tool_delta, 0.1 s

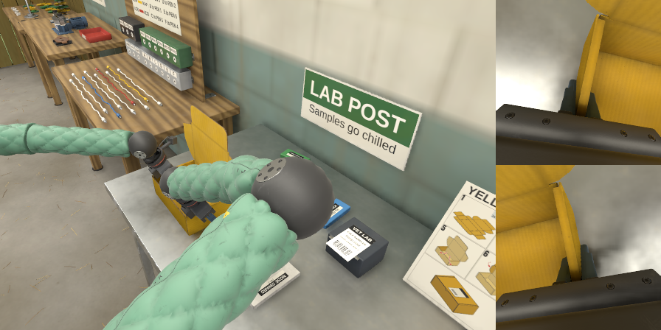R -121 762 773, 37 89 27, 58 0 -81, 10. L -262 764 967, 36 90 27, 59 1 -81, 9. Base. Camera 787, -1 59 81, 100 1 0

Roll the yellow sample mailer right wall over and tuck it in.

R493501520500501500498 L497500514500506500498
